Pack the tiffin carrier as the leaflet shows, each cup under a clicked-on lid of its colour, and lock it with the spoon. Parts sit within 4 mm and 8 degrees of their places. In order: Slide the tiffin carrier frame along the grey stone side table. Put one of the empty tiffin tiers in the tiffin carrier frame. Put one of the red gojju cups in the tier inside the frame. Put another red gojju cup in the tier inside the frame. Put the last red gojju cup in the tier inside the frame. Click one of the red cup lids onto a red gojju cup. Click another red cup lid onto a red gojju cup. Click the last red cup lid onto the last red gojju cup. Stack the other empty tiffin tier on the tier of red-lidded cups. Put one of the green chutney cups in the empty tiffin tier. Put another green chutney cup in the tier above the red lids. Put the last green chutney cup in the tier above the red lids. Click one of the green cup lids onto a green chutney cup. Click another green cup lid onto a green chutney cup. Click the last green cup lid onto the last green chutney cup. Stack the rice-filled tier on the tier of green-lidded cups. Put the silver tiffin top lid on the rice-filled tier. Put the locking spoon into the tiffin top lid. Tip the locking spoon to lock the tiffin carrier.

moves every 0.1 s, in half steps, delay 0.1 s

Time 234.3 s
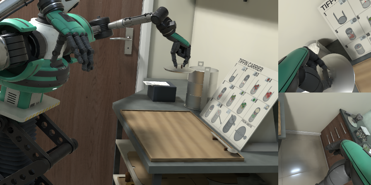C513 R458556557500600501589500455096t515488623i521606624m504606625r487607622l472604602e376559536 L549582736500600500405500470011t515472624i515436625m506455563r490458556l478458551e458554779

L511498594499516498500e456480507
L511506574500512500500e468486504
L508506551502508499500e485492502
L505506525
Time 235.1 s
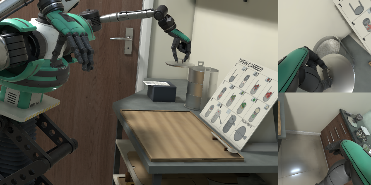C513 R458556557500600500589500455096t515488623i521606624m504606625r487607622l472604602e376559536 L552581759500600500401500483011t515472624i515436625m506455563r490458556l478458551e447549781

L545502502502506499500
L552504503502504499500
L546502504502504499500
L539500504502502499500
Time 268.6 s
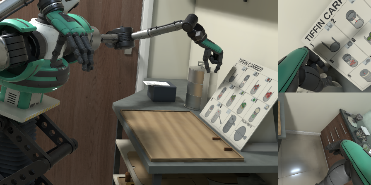C513 R458556557500600500589500455096t515488623i521606624m504606625r487607622l472604602e376559535 L582585726506599514401507492005t515468625i515438626m507457571r490460564l478460558e486563763

L499510510m499500502r500500502l501500501
L499502514m500500502
L499498514m500500502l500501501
L499498514l500501501
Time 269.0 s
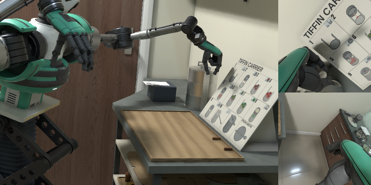C513 R458556557500600500589500455096t515488623i521606624m504606625r487607622l472604602e376559535 L582587728506599514401507492005t515468625i515439626m506457573r490460566l479460559e485564764

L499500514
L500500512
hold
hold
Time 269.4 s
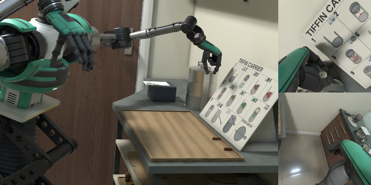C513 R458556557500600500589500455096t515488623i521606624m504606625r487607622l472604602e376559535 L582587731506599514401507492005t515468625i515439626m506457574r490460566l478461560e484564765

hold
L496494489
L492486477t500501500i500499500
L478472473t500507500i500493500
L461460476t500512500i500488500
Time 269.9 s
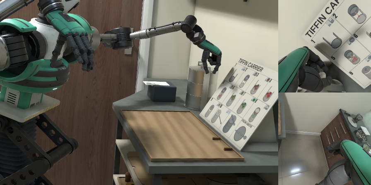C513 R458556557500600500589500454096t515488623i521606624m504606625r487607622l472604602e376559535 L581586728506599514401507493005t515468625i515438626m506457574r490460566l478461560e484564764

L444456478t500517500i500483500e484482513
L432458481
L419462479
L414468477
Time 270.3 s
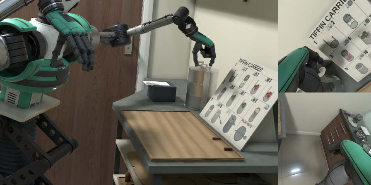C513 R458556557500600500589500455096t515488623i521606624m504606625r487607622l472604602e376558536 L570577724506599514401507492029t515484625i515422626m506457574r490460566l478461560e481561767

L419474481
L428478483
L445482487
L461488492
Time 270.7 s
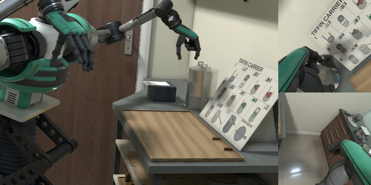C513 R458556557500600500589500455096t515488623i521606624m504606625r487607622l472604602e376559536 L553571719507599514401508492033t515487625i515420626m506457574r490460566l478461560e474559772

L479494496
hold
hold
hold
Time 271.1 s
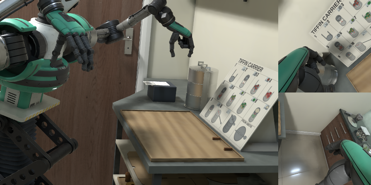C513 R458556557500600500589500455096t515488623i521606624m504606625r487607622l472604602e376559536 L548569718506599514401507492033t515487625i515420626m506457574r490460566l478461560e473558773

hold
hold
hold
hold
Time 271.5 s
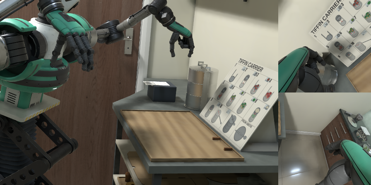C513 R458556557500600500589500455096t515488623i521606624m504606625r487607622l472604602e376559536 L548569718506599514401507492033t515487625i515420626m506457574r490460566l478461560e473558772

hold
hold
hold
hold
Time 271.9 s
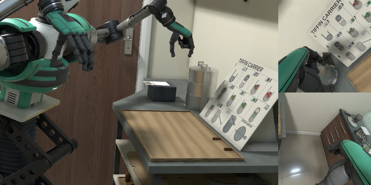C513 R458556557500600500589500455096t515488623i521606624m504606625r487607622l472604602e376559536 L548570718505599514401507492033t515487625i515420626m506457574r490460566l478461560e473558772

done
